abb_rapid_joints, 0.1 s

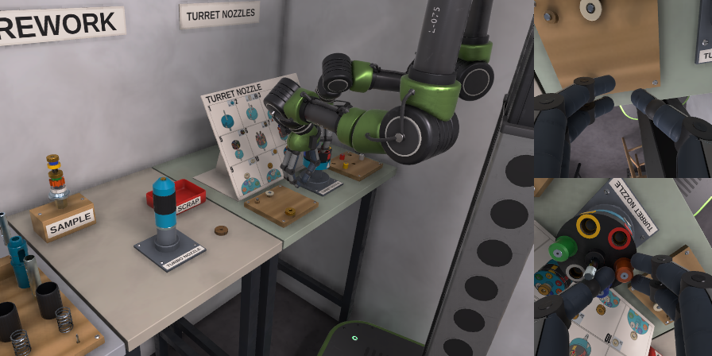R joints -35 -15 111 -40 -91 -99, 363 -109 134, 0 0 -100, -66 75 0, 15, tips 0 -17 145, 12 16 147, -12 14 147. L joints -22 -8 98 40 -94 85, 349 35 92, 0 0 -100, -48 -88 0, 15, tips 0 16 145, 12 -16 146, -12 -16 147. Torso joints 787. Base. Camera -11 961 602, 39 -80 -46, -88 -47 6
T_ROB_R: MoveAbsJ [-34.9,-14.5,111.1,-39.5,-90.8,-99.0], vmax, fine, tool0;
T_ROB_R: g_MoveTo 14.8;
T_ROB_R: Set_thumb [0.0,-16.6,145.0];
T_ROB_R: Set_index [11.5,16.1,147.0];
T_ROB_R: Set_middle [-11.5,14.5,146.7];
T_ROB_L: MoveAbsJ [-22.3,-8.2,98.5,39.9,-94.3,85.5], vmax, fine, tool0;
T_ROB_L: g_MoveTo 15.1;
T_ROB_L: Set_thumb [0.0,16.5,145.0];
T_ROB_L: Set_index [11.5,-15.8,146.5];
T_ROB_L: Set_middle [-11.5,-15.7,146.6];
Set_torso [786.7];
Set_base [0.0,0.0,0.0];

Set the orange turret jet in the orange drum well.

T_ROB_R: g_MoveTo 15.5;
T_ROB_R: Set_thumb [0.0,-17.2,145.2];
T_ROB_R: Set_index [11.5,16.2,146.9];
T_ROB_R: Set_middle [-11.5,14.6,146.6];
T_ROB_L: g_MoveTo 15.3;
T_ROB_L: Set_thumb [0.0,16.6,145.0];
T_ROB_L: Set_index [11.5,-15.5,146.6];
T_ROB_L: Set_middle [-11.5,-15.2,146.6];
Set_base [-0.1,0.1,0.0];
